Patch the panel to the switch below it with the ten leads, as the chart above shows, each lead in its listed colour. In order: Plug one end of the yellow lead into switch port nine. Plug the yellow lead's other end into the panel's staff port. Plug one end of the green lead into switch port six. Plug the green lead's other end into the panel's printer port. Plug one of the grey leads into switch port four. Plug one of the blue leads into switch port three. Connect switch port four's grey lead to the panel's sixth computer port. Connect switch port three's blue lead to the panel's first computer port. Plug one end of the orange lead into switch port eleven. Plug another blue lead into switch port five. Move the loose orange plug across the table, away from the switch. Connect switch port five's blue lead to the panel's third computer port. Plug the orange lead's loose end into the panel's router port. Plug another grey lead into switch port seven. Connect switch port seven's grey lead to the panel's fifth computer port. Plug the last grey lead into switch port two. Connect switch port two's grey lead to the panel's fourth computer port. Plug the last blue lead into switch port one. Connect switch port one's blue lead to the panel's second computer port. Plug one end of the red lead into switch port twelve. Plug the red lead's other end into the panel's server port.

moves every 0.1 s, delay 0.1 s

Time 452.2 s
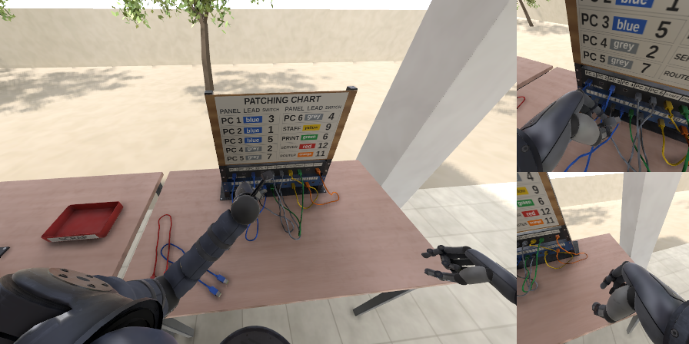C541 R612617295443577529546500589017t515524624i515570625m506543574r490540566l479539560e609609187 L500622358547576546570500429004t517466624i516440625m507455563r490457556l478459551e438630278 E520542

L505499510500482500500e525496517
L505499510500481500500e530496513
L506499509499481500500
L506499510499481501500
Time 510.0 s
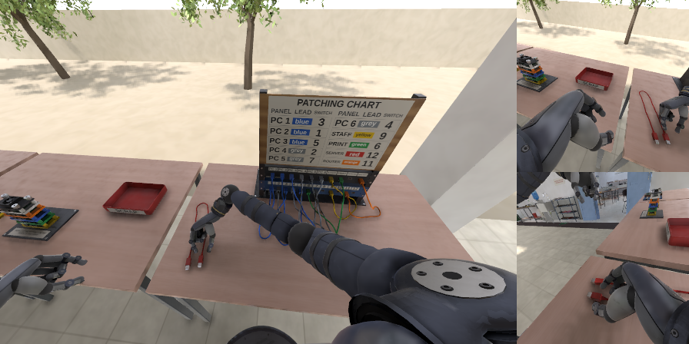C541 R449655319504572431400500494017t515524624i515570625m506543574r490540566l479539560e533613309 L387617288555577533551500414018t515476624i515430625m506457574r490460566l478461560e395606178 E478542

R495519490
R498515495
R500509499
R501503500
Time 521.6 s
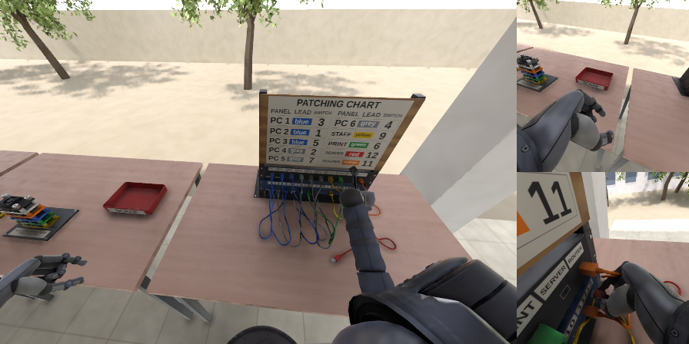C541 R607645377505574567600500491002t514535624i515560626m507545562r490543556l478542551e577630269 L387617288555577533551500414018t515476624i515430625m506457574r490460566l478461560e395606178 E478542

Rt502510497i502488496m500500503r500500503l501498502
R500501501t501500500i500498499m500499508r500499504l501498507 L500500502
R500501500t501495501i500503500m500499506r500498508l501498505
R500502492499500500500t501494501i500503500r500499504l500499503
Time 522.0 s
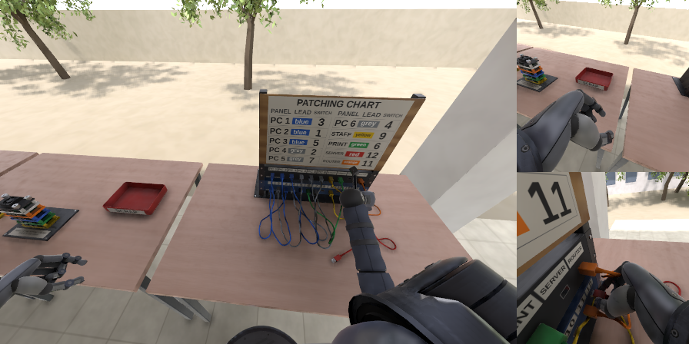C541 R607645376505574567600500492004t514534624i515561626m507544568r490542559l479540555e577630268 L387617288555577533551500414018t515476624i515430625m506457574r490460566l478461560e395606178 E478542

R499504485t501495500i500503500m499500502l500500502
R499503488499500500500m499500502r500500502l500500502
R500501495t500499500i500501500m500500502
Rt500501500i500499500m500500502r500500502l500500502
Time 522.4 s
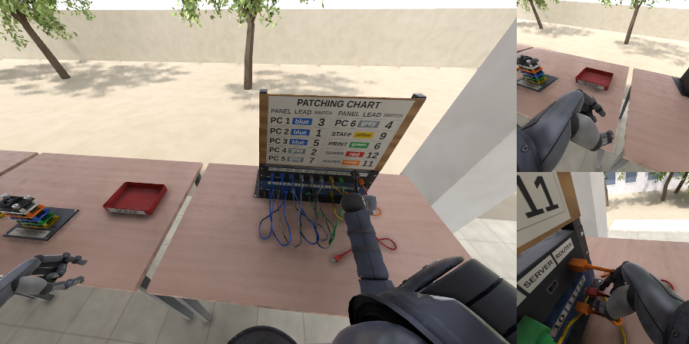C541 R606646372505575566600500492010t515529624i515564626m506544571r490541564l478539558e576631264 L387617288555577533551500414018t515476624i515430625m506457574r490460566l478461560e395606179 E478542

Rm500500502r500500502
Rt500505500i500496500m500500503r500499502
R501499499t500506500i500495500
R501499498i500494500
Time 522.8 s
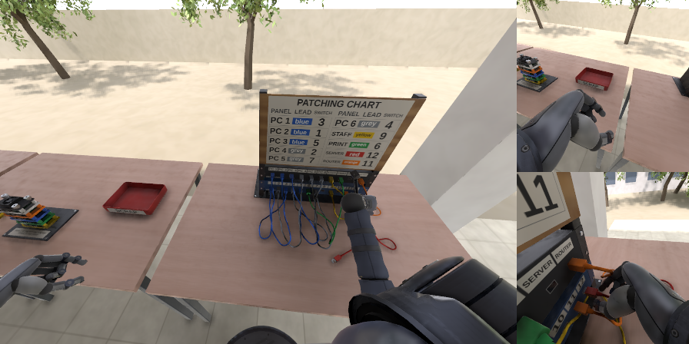C541 R606646372505575566600500492006t515532625i516562626m506544574r490540566l478539559e576631264 L387617288555577533551500414018t515476624i515430625m506457574r490460566l478461560e395606178 E478542

Rt500505500i501494500
Rt500505500i501494500
Rt500505500i501494500
Rt500501499
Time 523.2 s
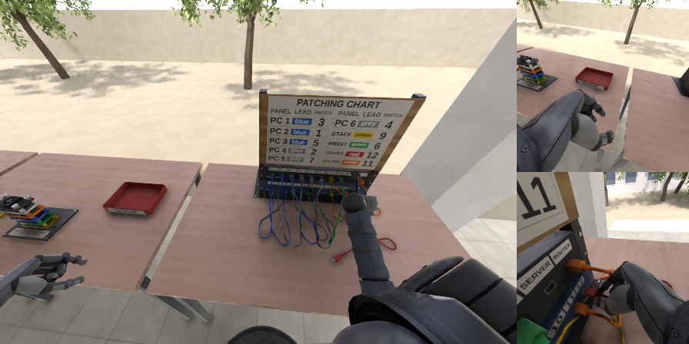C541 R607646371505575566600500492000t515537625i516557626m506544575r490540567l478539559e576631263 L387617288555577533551500414018t515476624i515430625m506457574r490460566l478461560e395606178 E478542

Rt501512496i502487495m500500498r500500498l501500499
R500500501t502523491i504477490m500500497r500500497l501500497
R498499504t503530488i505471486m500500497r500500497
R498499507m500500497r500500497 L500500499
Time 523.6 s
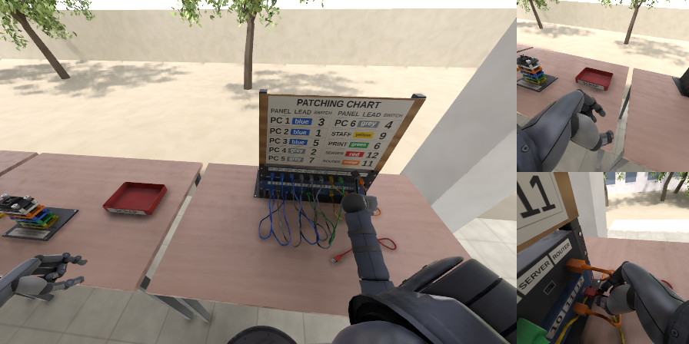C541 R607646371505575565600500491000t515538624i516554626m506544572r490540564l479540558e576631263 L387617288555577533551500414018t515476624i515430625m506457574r490460566l478461560e395606178 E478542

R497499511m500500497r500500497l500500498e502498510
R497499517m500500497r500500497l501500498
R496498519m500500497r500500497l501501498
R495498518m500500497r500500497l500501498
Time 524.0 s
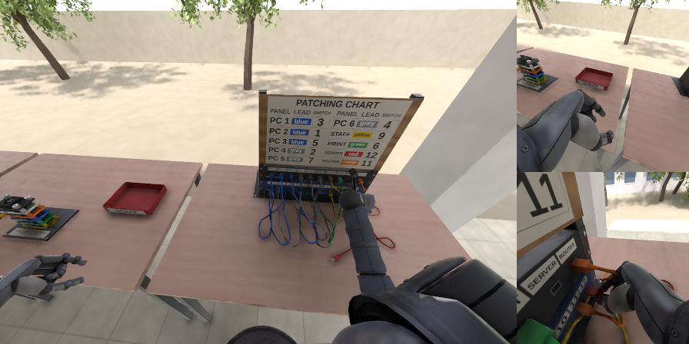C541 R606646375506576564600500490000t513541624i516556627m506544569r490540561l479540555e576630268 L387617288555577533551500414018t515476624i515430625m506457574r490460566l478461560e395606179 E478542

R495497518
Ri506470486m500500497r500501497l500500498 L499501503
hold
Rm500500497l500501498 L499502504
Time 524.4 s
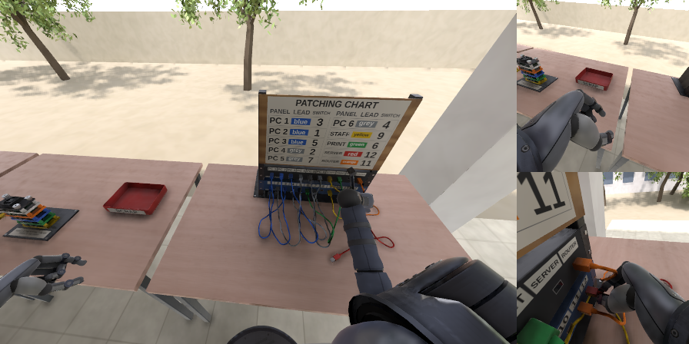C541 R605646375507577564599500489000t513542624i516556627m506544565r490540558l479541553e575631270 L387617288555577533551500414018t515476624i515430625m506457574r490460566l478461560e395606180 E478542

R497497516t505524489i506470486r499501499
R498497508t504515493i504479491m500500501r500500501l500500501
R499497500t503497499i501498497m500498504r500500506l501497503
R499495497t502484500i499513499m500500506r500499505l500499504
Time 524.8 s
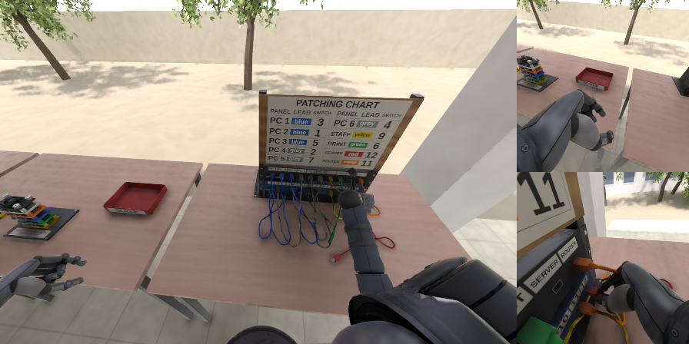C541 R606646374506576564600500490000t513542623i516557627m506544564r490541557l478541552e575631268 L387617288555577533551500414018t515476624i515430625m506457574r490460566l478461560e395606179 E478542

R498490495t501482501i499513499m500500505l500499504 L500501502
R499482488501496499500i499512499m500500503r500500502
R501478481500492500500t500494501i500507499m500500502r500500502e517496480
R503476480500487500500m500500502r500500502l500500502e525492474 L501499501
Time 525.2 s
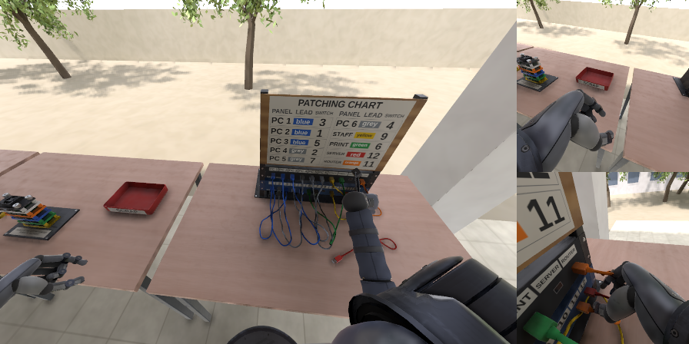C541 R606641369503575566600500495017t515525624i515571625m507543570r490540562l478539557e577631263 L387618288555577533551500414018t515476624i515430625m506457574r490460566l478461560e395606178 E478542

R502477482500483500500m500500502r500500502e528489471
R500477483501481500500i500499500m500500503r500500502e528486470 L500500500
R499477483501481500500i500498500r500500502l501500502e528483471 L499501498
R499477483500481500500i500497500e529480472
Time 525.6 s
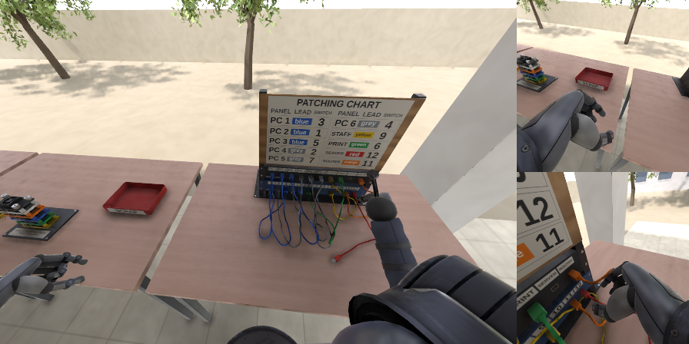C541 R605631361487575565598500520019t515524625i515573625m507543573r490540565l478539558e588626251 L387617288555577533551500414018t515476624i515430625m506457574r490460566l478461560e395606178 E478542

R499478483500481500500i500497501e529477472
R500479483501481501500
R500479483501481501500
R498479482500481500500
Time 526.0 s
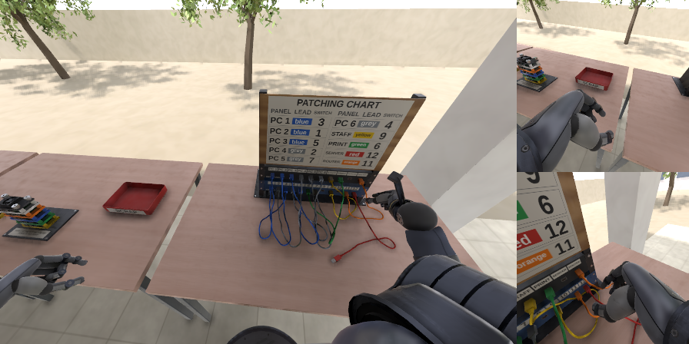C541 R605621354469574559588500547018t515524625i515570626m507543574r490540566l479539560e601616239 L387618288555577533551500414018t515476624i515430625m506457574r490460566l478461560e395606178 E478542

R496480482500480500500
R495482481500480501500
R493484480501481501500
R490489480501481501500e501488482
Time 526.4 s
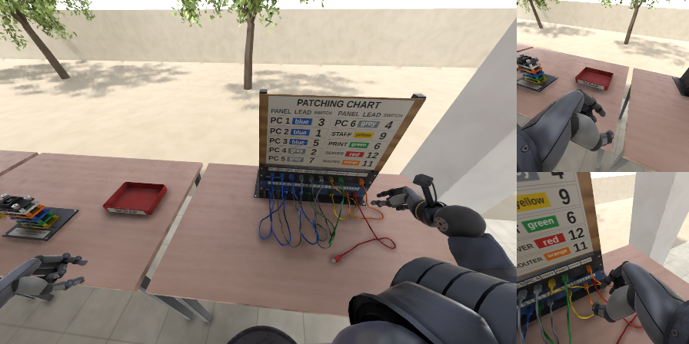C541 R602613345453574547571500571017t515524625i515570626m507543574r490540566l479539560e610604229 L387618288555577533551500414018t515476624i515430625m506457574r490460566l478461560e395606178 E478542

R486495479500481501500e490505489
R484500480500481501500e487510492
R483503481500481501500e493502491
R484508482500481501500
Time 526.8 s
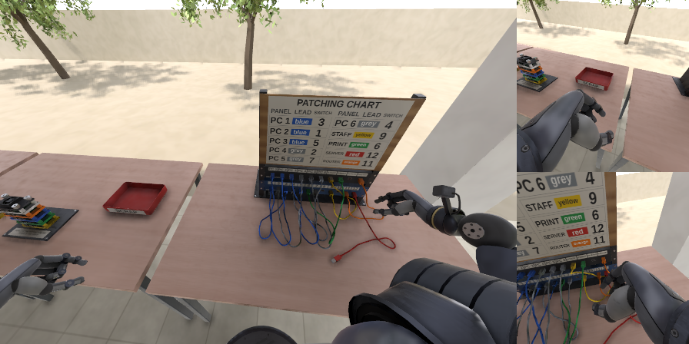C541 R596611335441574532548500588017t515524625i515570626m507543574r490540566l479539560e608602223 L387618288555577533551500414018t515476624i515430625m506457574r490460566l478461560e395606178 E478542

R486513483500480500500
R488518485500480500500
R489521488500481501500
R490524491500481501500
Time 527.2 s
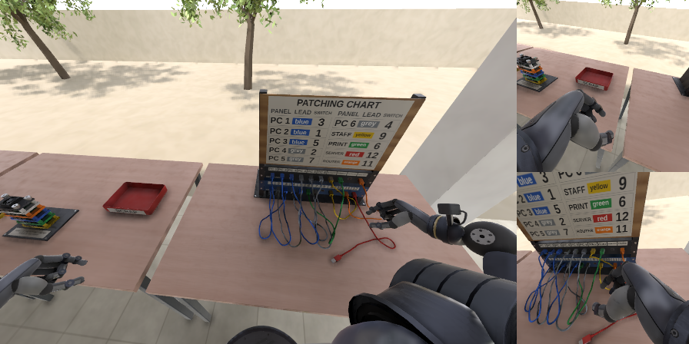C541 R590617328433573514520500598017t515524625i515570626m507543574r490540566l479539560e607601220 L387618288555577533551500414018t515476624i515430625m506457574r490460566l478461560e395606178 E478542

R492525493500481500500
R493526493500481500500
R493527494500481500500
R493527495500481500500
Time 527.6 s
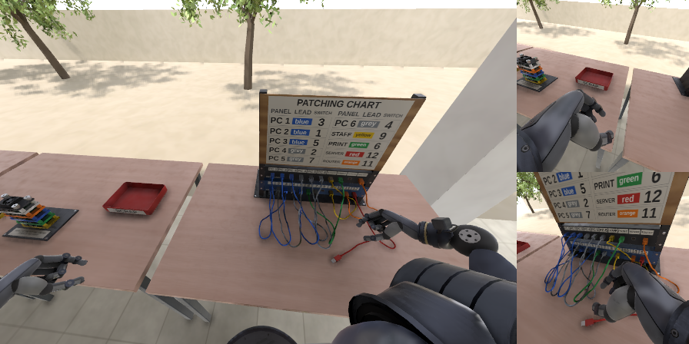C541 R586628323432573494492500600017t515524625i515570626m507543574r490540566l479539560e608603224 L387618288555577533551500414018t515476624i515430625m506457574r490460566l478461560e395606178 E478542

R494526496500481500500
R494526496500481500500
R493528496500482500500
R491532495500486500500
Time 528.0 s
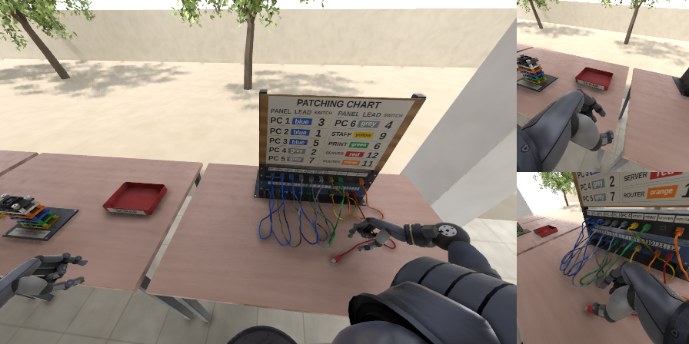C541 R583640321436572475463500593017t515524625i515570626m507543574r490540566l479539560e611605232 L387618288555577533551500414018t515476624i515430625m506457574r490460566l478461560e395606178 E478542

R491533494500492500500
R492528494500497500500
R494519496
R497510498
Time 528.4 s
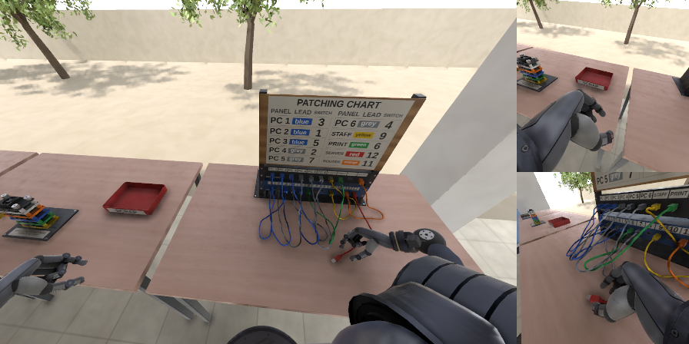C541 R580653318438572468453500589017t515524625i515570626m507543574r490540566l479539560e609608236 L387618288555577533551500414018t515476624i515430625m506457574r490460566l478461560e395606178 E478542

hold
hold
hold
hold
R493508501
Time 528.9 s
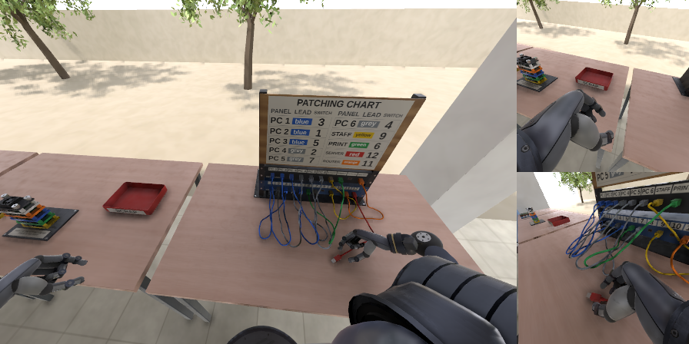C541 R579655318438572468454500589017t515524625i515570626m507543574r490540566l479539560e608609236 L387618288555577533551500414018t515476624i515430625m506457574r490460566l478461560e395606178 E478542

R487517501
R489519500
R495516500
R498509500
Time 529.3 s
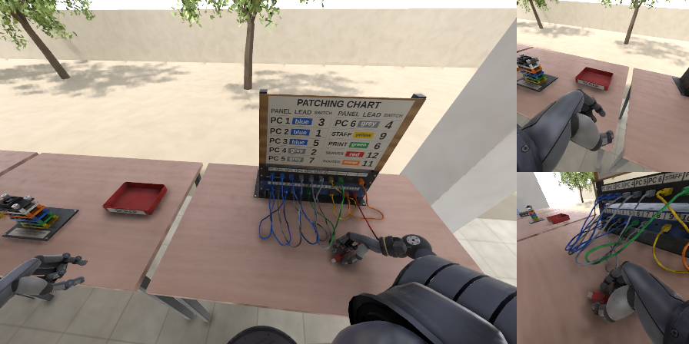C541 R575661318438572468454500589017t515524625i515570626m507543574r490540566l479539560e606611237 L387618288555577533551500414018t515476624i515430625m506457574r490460566l478461560e395606178 E478542

hold
R500501499i500499500
hold
Rt499505500i500494500
R500501498t499506500i500493500
R501501498i500493500
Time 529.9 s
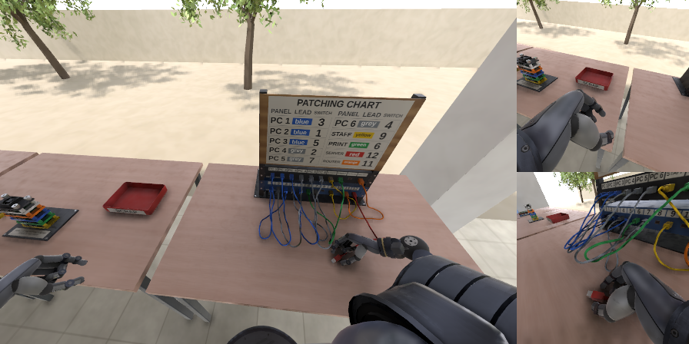C541 R575662318438572468454500589016t516524625i515569626m507543574r490540566l479539560e605612237 L387618288555577533551500414018t515476624i515430625m506457574r490460566l478461560e395606178 E478542

Rt499506499i501492499
Rt499505499i501492499
Rt499505500i501493500
Rt499501500i500499500
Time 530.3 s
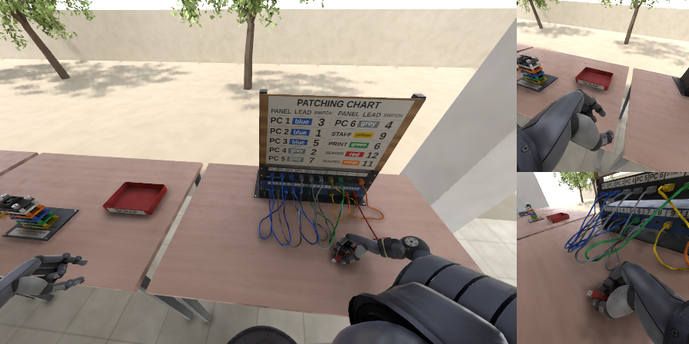C541 R575662318438572468454500589006t516531624i516560626m507543574r490540566l479539560e605612237 L387618288555577533551500414018t515476624i515430625m506457574r490460566l478461560e395606178 E478542

R500501499t499508497i501493497m500500499r500500499l500500499
Rt500515495i502486494m500500497r500500497l500500497
R500499500t500519493i503482492
R502491500500502500500i503483493m500500497r500500497l501500497
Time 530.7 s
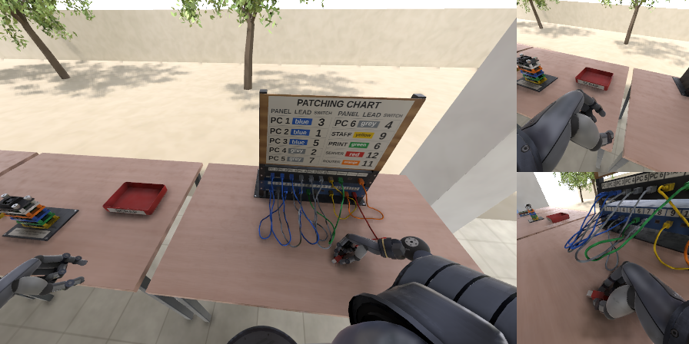C541 R575662317438572468454500589004t517532624i516558625m507543573r490540565l479539559e605612237 L387618288555577533551500414018t515476624i515430625m506457574r490460566l478461560e395606178 E478542

R504482500500506500500t501516495i503485495m500500497r500500497l501501498
R504478500500512500500t501510497i502491497m500500497r500500497l501501498
R505479500500517499500t501508498i501492498m500500497r500500497l500500498
R506480501500518499500m500500497r500500497l500500498
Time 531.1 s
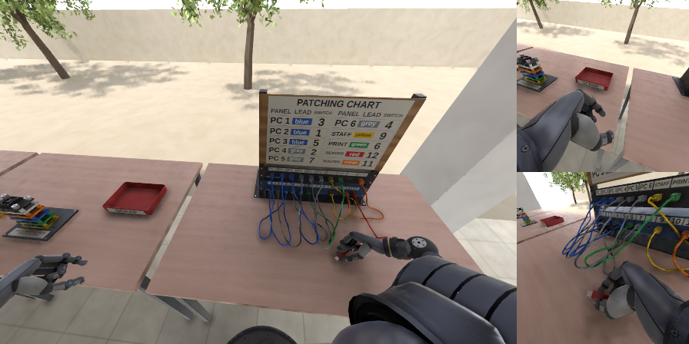C541 R576656317436572474462500593003t516532624i517558625m507544569r490540561l479540555e605610232 L387617288555577533551500414018t515476624i515430625m506457574r490460566l478461560e395606178 E478542

R506481503500518500500t501508498m500500497l500500498
R506481504500519500500m500500497r500501498l500501498
R507482505500519500500
R507483506501519500500m500501498r499501498l500501498
